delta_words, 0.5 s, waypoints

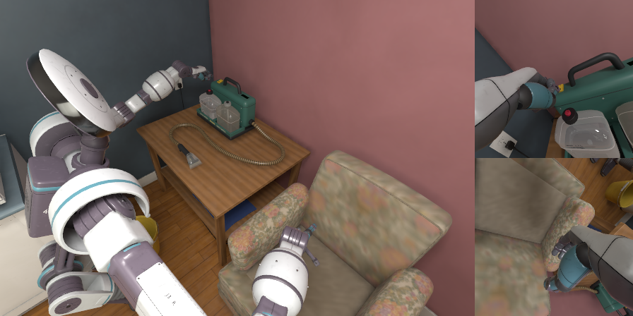R 298 946 562, 69 30 66, -50 86 13, 62, tips 21 17 154, 29 99 155, 6 100 155. L -221 789 1612, 22 93 31, -47 38 -80, 0, tips 49 -101 108, 31 -133 152, 8 -50 80. Base. Camera 1797, 0 68 73, 100 0 0

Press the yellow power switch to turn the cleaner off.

R down 1 tipaway 0 open 1t500500500i500500500m500500500 L left 83 up 64 near 95 tipnear 2 cw 4 tipright 2t500499499i500496498m500500501 B500500500
